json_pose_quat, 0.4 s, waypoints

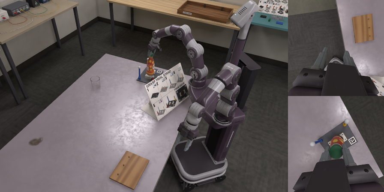R 287 -638 240, 12 -26 -96, -90 -44 0, 37. L 444 378 313, 30 16 -94, 45 -89 0, 50. Base. Camera 867 1044 1341, -22 -71 -67, -96 29 1
{"right": {"position": [0.287, -0.638, 0.240], "rotation": [0.078, 0.841, -0.522, 0.121], "gripper": 0.037}, "left": {"position": [0.444, 0.378, 0.313], "rotation": [0.042, -0.959, -0.226, -0.167], "gripper": 0.050}, "base": [0.000, 0.000, 0.000]}

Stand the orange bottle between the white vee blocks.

{"right": {"position": [0.287, -0.637, 0.231], "gripper": 0.027}}
